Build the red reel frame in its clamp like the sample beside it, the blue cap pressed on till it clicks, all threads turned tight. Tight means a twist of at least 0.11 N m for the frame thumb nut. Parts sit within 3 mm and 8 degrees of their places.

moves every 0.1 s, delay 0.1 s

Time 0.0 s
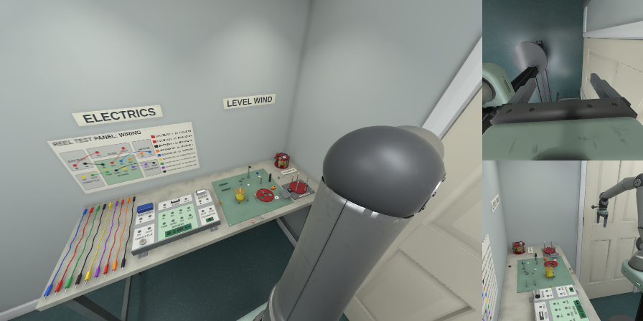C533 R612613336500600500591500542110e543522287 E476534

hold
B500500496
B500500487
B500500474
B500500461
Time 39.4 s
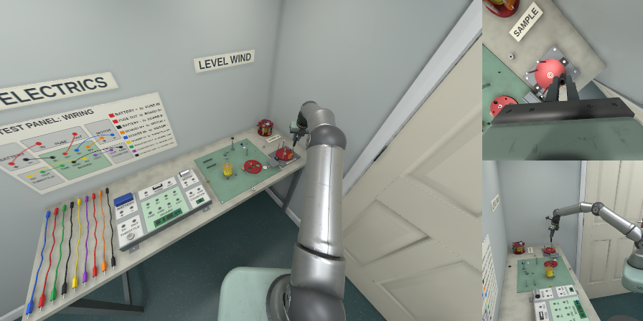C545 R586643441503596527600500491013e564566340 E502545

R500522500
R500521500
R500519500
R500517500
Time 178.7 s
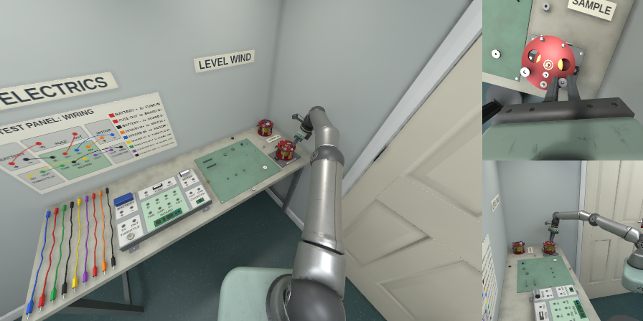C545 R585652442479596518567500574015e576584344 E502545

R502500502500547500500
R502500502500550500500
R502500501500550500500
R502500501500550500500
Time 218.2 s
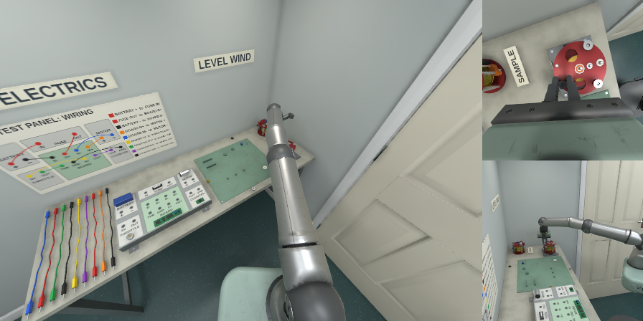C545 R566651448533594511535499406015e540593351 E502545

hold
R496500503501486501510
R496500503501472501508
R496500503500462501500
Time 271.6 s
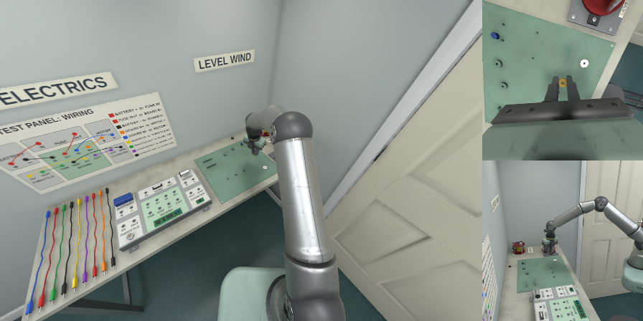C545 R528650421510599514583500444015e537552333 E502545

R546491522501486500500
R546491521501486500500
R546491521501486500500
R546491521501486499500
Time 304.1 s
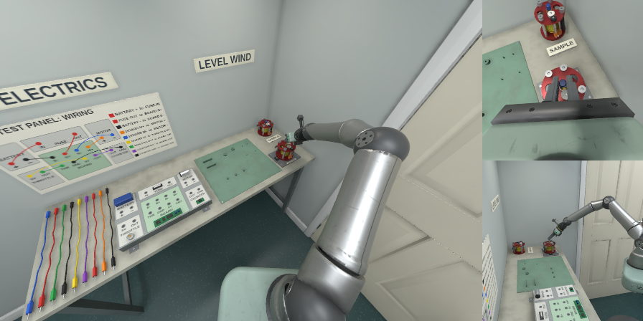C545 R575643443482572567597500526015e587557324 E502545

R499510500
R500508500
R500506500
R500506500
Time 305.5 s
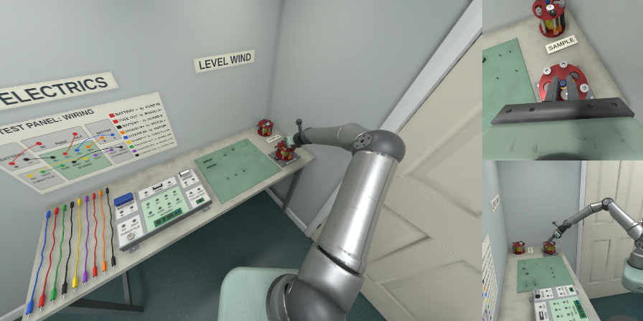C545 R574649444482571568597500526015e589560326 E502545

R500512500
R500514500
hold
R499513499
hold
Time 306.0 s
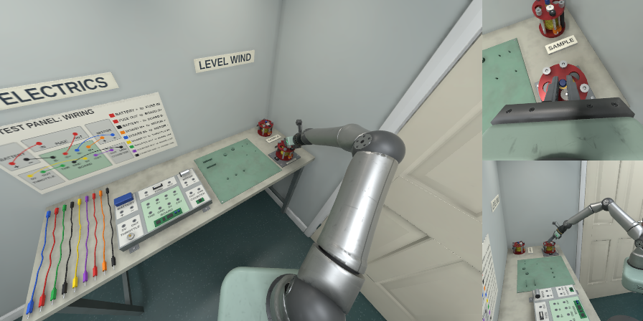C545 R574649444482571568597499526015e589561327 E502545

R499512500
hold
hold
R500513499
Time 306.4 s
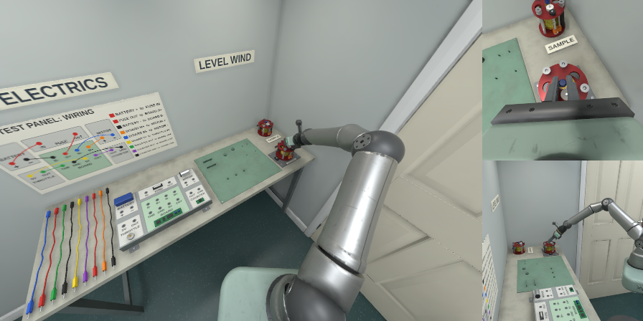C545 R574650444482571568597499525015e589561327 E502545

R500515499
hold
hold
hold
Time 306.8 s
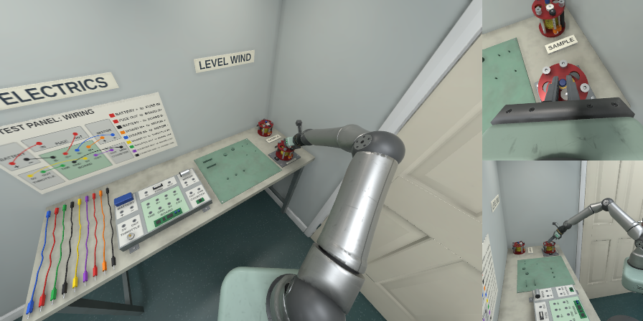C545 R574650444482570569597499526014e589561327 E502545

R499511500
R499507500
R500504500
R500501500
R500500500
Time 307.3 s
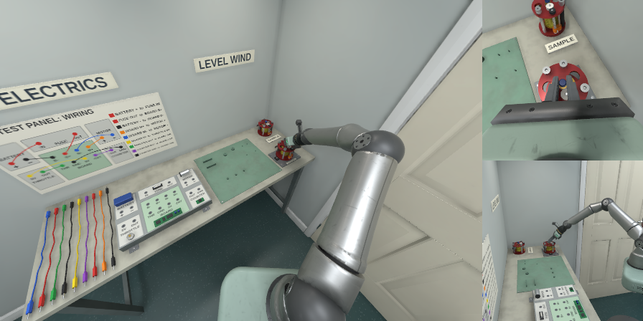C545 R574650443482572567597500526014e589561327 E502545

R499500500500500500510
R500500500500500500507
R500500500
hold
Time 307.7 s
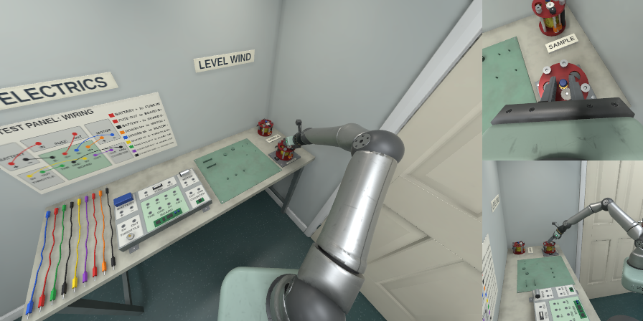C545 R574650443482572567597500526023e588561326 E502545

hold
hold
R500494500
R500488500
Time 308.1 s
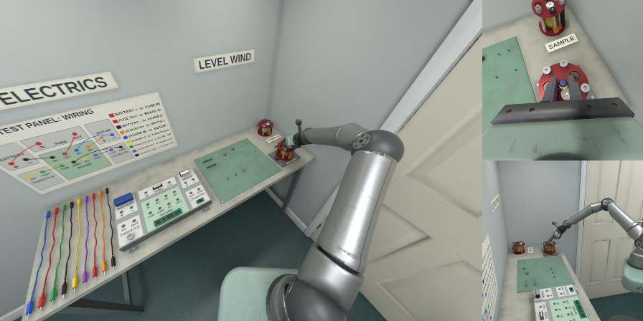C545 R574649443482572567597500526021e588560326 E502545

R501488499
R501493499
R500496500
hold
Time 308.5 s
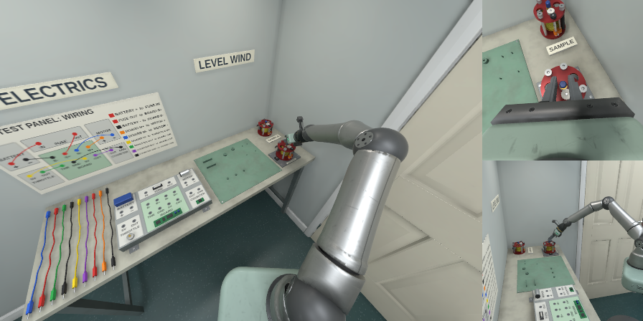C545 R574645443482572567597500526021e588558325 E502545

R500500500
R500501500500500500479
R500500500
hold
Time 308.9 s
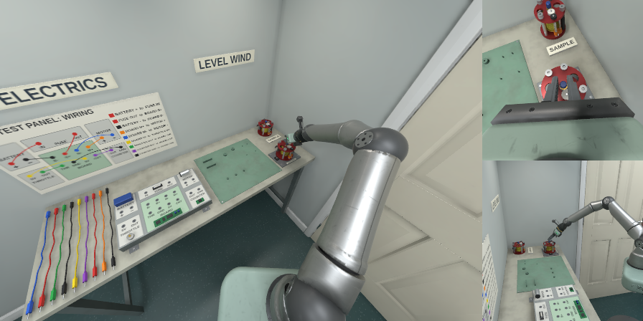C545 R574645443482572567597500526000e588558325 E502545

hold
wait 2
R500503500
R500506500
R500507500
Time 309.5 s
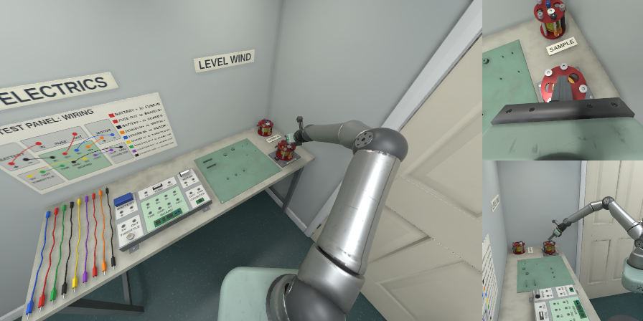C545 R574646443482572567597500526000e588558325 E502545

R500506500
R500509499
R500511499
hold
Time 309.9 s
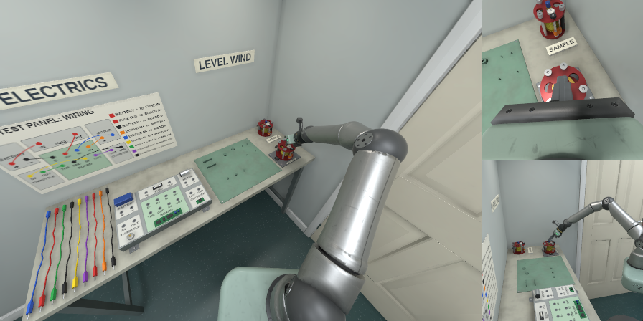C545 R574646443482571568597499526000e588559326 E502545

hold
hold
R500513500
R500515500
R500517499
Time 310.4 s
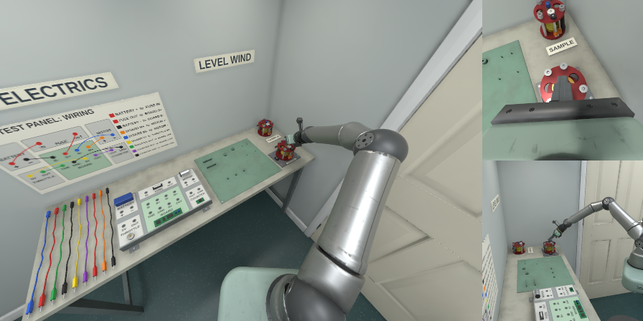C545 R574646444482571569597499526000e589559326 E502545

R500518499
hold
hold
hold
R499511498
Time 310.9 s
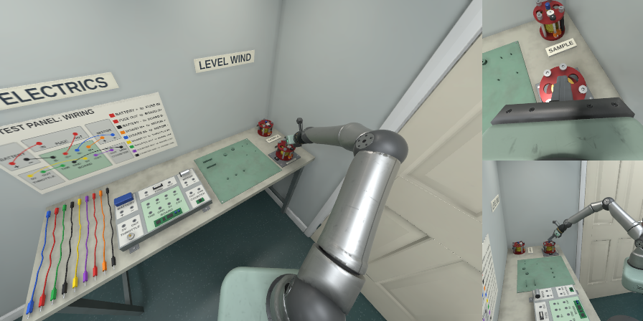C545 R575646444482570569597499525000e589560326 E502545

R499504498
R499499499
R499495499498500500521
R500494500
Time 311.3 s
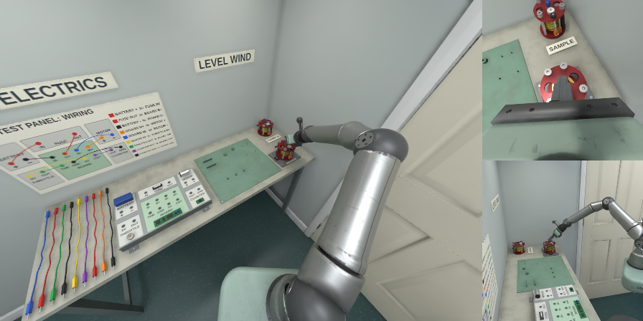C545 R574646443482572567597500526000e588559325 E502545

hold
hold
hold
hold
R500505500
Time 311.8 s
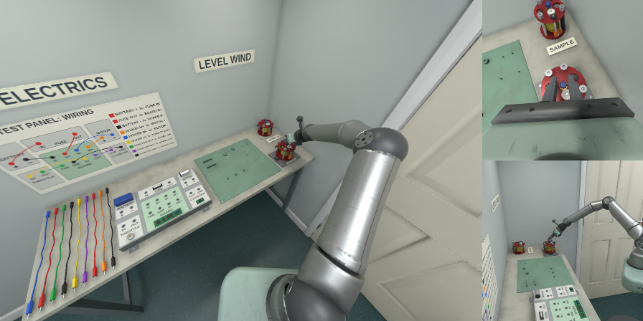C545 R574645443482572567597500526021e588558325 E502545

R499508501
R499509501
R500508500
hold
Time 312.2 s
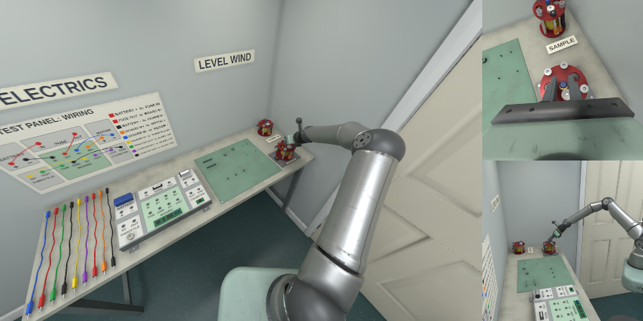C545 R574648443482572567597500526021e588560326 E502545

R500502500
R500500500500500500479
hold
hold
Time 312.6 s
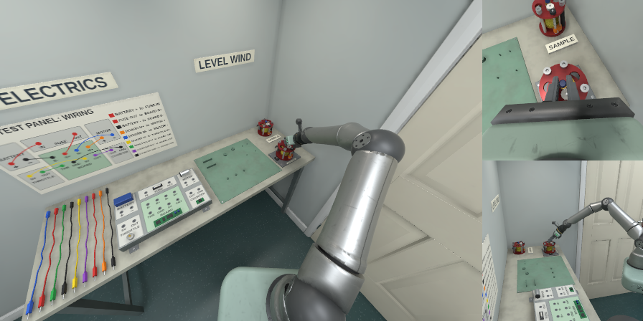C545 R574649443482572567597500526014e588560326 E502545

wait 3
R500499500
R500497500
R500496500
R500496500
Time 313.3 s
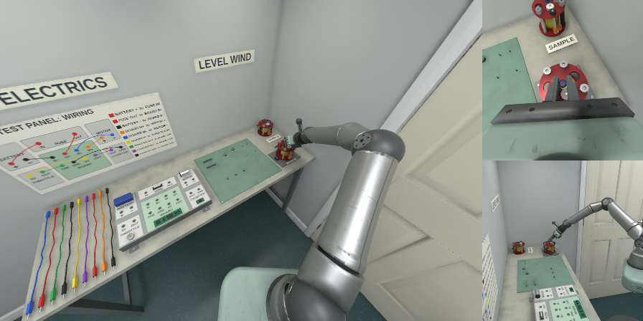C545 R574648443482572567597500526014e588560326 E502545

hold
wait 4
R500500500
R500502500
hold
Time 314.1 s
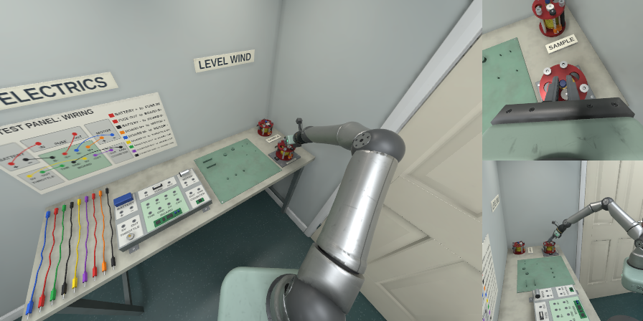C545 R574648443482572567597500526014e588560326 E502545

hold
hold
hold
hold
R500500500500500500510
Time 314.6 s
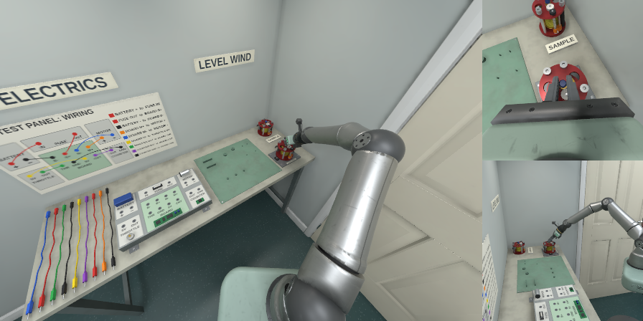C545 R574649443482572567597500526014e588560326 E502545

R500500500500500500507
hold
hold
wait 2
R500491500
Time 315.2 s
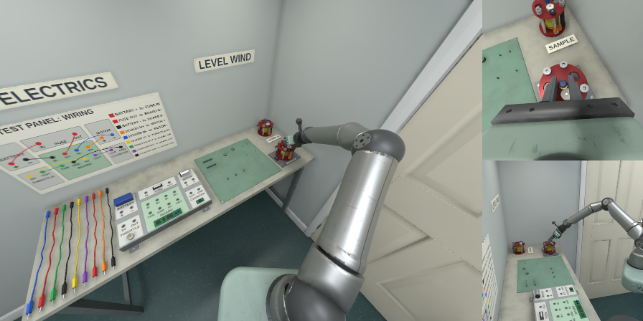C545 R574648443482572567597500526021e588560326 E502545

R499480499
R499468497
R499461494
R498460487
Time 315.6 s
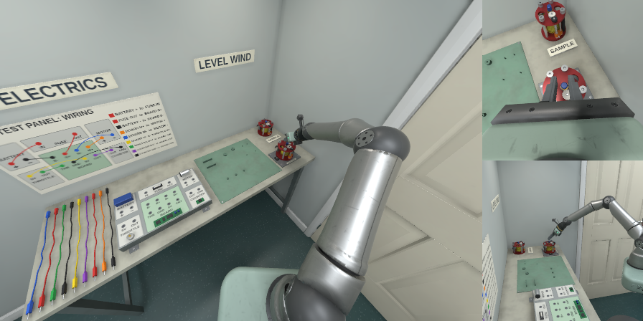C545 R574638442482572567597500526021e586553322 E502545

R496463480500500500540
R496471477500500500540
R496480476500500500540
R497488480500500500516
